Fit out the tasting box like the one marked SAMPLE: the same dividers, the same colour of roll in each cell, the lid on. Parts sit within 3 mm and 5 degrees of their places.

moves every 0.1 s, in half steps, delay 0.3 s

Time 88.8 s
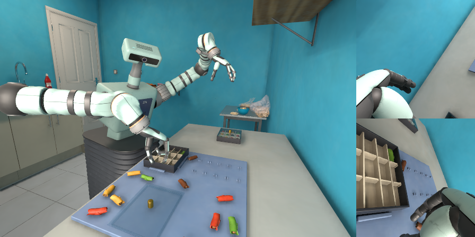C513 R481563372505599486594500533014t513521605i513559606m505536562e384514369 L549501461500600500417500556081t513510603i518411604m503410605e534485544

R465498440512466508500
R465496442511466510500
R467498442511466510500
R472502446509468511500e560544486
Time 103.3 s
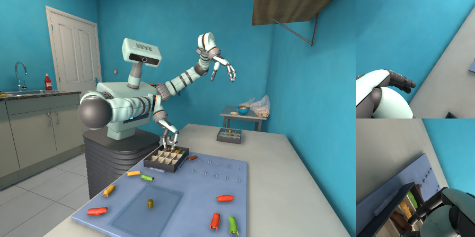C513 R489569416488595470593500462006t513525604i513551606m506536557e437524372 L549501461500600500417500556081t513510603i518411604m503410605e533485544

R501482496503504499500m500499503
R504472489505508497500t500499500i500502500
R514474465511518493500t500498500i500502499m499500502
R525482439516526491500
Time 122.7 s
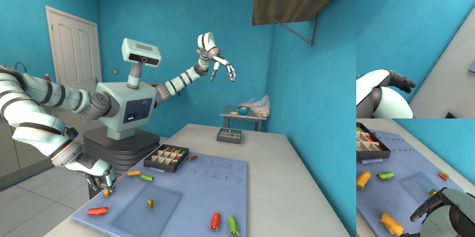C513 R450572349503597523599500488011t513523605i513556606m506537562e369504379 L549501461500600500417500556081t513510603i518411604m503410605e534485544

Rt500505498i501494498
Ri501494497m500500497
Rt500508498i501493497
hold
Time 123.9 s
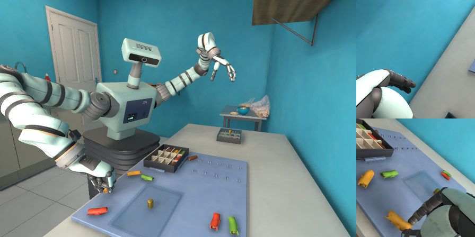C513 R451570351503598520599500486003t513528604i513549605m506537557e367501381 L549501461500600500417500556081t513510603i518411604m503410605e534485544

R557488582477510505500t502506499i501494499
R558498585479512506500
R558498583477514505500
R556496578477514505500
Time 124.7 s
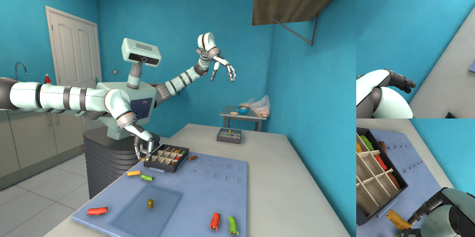C513 R473562382495599487595501470002t514528605i514550606m506537557e386520368 L549501461500600500417500556081t513510603i518411604m503410605e534485544

R507502517
hold
hold
hold
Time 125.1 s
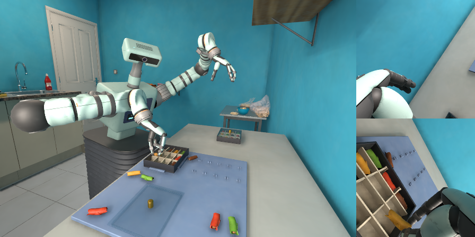C513 R479563391492597478594500466002t514528605i514550606m506537557e400526365 L549501461500600500417500556081t513510603i518411604m503410605e533485544

hold
hold
R497498501
R496498501
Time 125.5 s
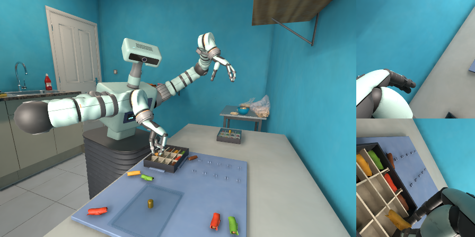C513 R479563391492597478594500465002t514528605i514550606m506537557e400526365 L549501461500600500417500556081t513510603i518411604m503410605e534485544

hold
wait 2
R499512502503500499500
R499524502507500498500
R499522502
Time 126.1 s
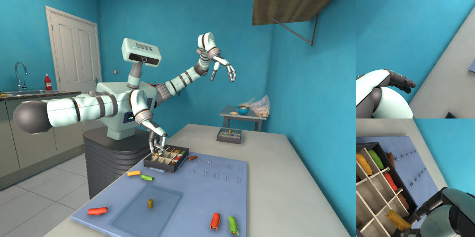C513 R479564391492597478594500466002t514528605i514550606m506537557e400526365 L549501461500600500417500556081t513510603i518411604m503410605e533485544

R501514504503500499500t500504499i500495499
R500506506t500501500i500498500
R499502504t500499500i500501500
Rt500499500
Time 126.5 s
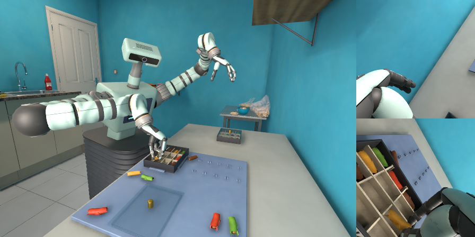C513 R479568391493598482594500465002t514528605i514550606m506537557e398529365 L549501461500600500417500556081t513510603i518411604m503410605e533485544

Rt500498500i500502500
Rt500498500i500502500
Rt500494499i500506499m500500501
Rt500496499i500505499m500500502
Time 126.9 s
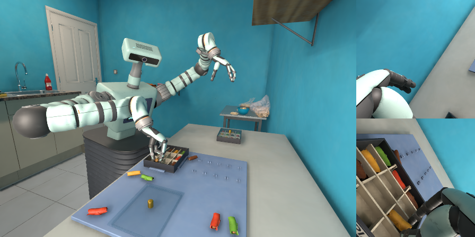C513 R479569391493598482594500465005t513527605i513551606m506537557e398529365 L549501461500600500417500556081t513510603i518411604m503410605e533485544

R499494502t500498499i500503499m500501503
R496482499501504498500i499501500m500500502
R491472490503508499500t499498500i499502500m500500502
R477474467508518496500
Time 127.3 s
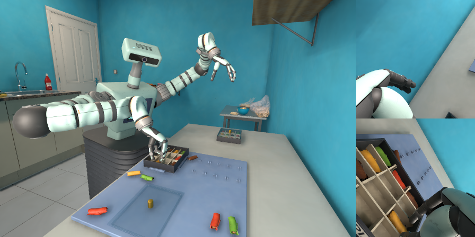C513 R479569391493598482594500465012t513522604i513556605m506537558e399529365 L549501461500600500417500556081t513510603i518411604m503410605e533485544

R464482444511528493500m500500502
R456490430513532494500
R453494427513534492500
R453496427511534491500
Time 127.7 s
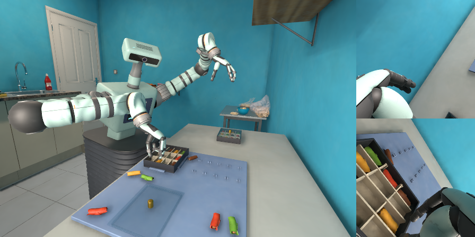C513 R476565386494599487590500456014t513521604i513558605m506537560e390522367 L549501461500600500417500556081t513510603i518411604m503410605e534485544

R453496427511534491500
R453498427510532491500
R453496427510532489500
R452496429508534488500
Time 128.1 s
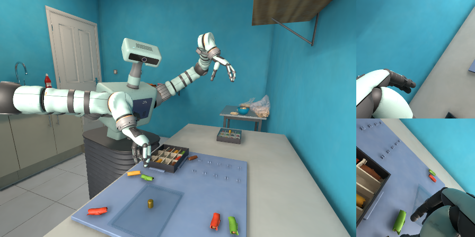C513 R466564370498600498576500435015t512520604i513558605m506537562e375509374 L549501461500600500417500556081t513510603i518411604m503410605e534485544

R452496431508534488500
R452496429506534487500
R452496429506534487500
R454500436506530487500
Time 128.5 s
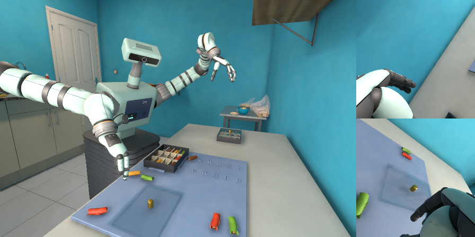C513 R457564354507600505557500418015t512520604i513558605m506537562e368497382 L549501461500600500417500556081t513510603i518411604m503410605e534485544

R460504444504526489500
R471506461501520492500
R482506477500514494500
R491502490
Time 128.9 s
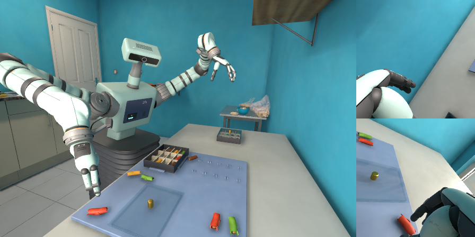C513 R447565339518598508536501407015t512520604i513558605m506537562e367493386 L549501461500600500417500556081t513510603i518411604m503410605e534485544

hold
hold
hold
hold
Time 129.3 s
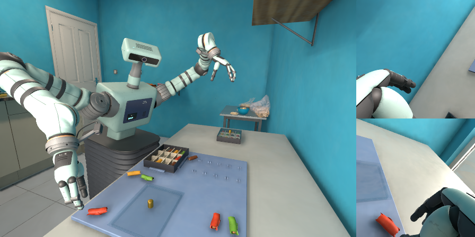C513 R444566334523597507528500404015t512520604i513558605m506537562e367493386 L549501461500600500417500556081t513510603i518411604m503410605e534485544

hold
R501496503500502500500
hold
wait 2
R506516506500504500500
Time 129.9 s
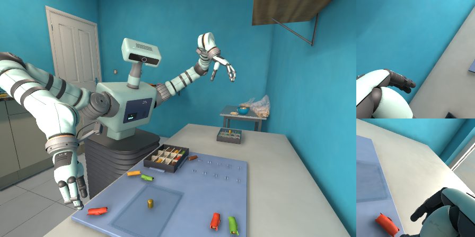C513 R444566334523597506527500404015t512520604i513558605m506537562e367494386 L549501461500600500417500556081t513510603i518411604m503410605e534485544

R514534509500508500500t500502500i500497500
R515532507t500505500i500494500
R509522505
R503510505t500504500i500494500
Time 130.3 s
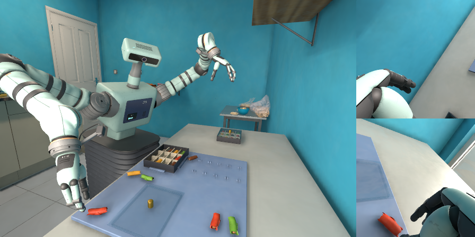C513 R446570334523597506524500403014t512521604i513558605m506537562e368496383 L549501461500600500417500556081t513510603i518411604m503410605e534485544

Rt500503500i501494500
Rt500503500i501494500
Rt501500500i500498499
Rt501504499i501495498m500500499
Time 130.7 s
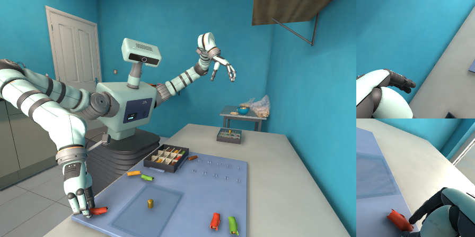C513 R447574335523597506524500403007t513525604i513551606m506537562e369499381 L549501461500600500417500556081t513510603i518411604m503410605e533485544

Rm500500497
Rt500506499i501495499
R499494502m500500497
R499482502499498502500m500500497
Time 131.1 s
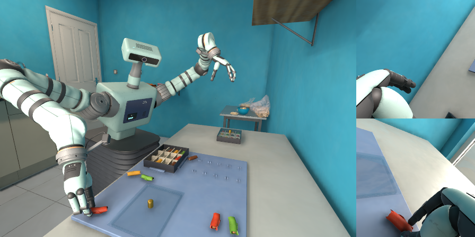C513 R447574335523597506524500403005t513525604i513549605m506537561e369499381 L549501461500600500417500556081t513510603i518411604m503410605e534485544

R503470505499492504500
R511456518497482508500
R521446532496476511500
R533454547494472513500e501512492
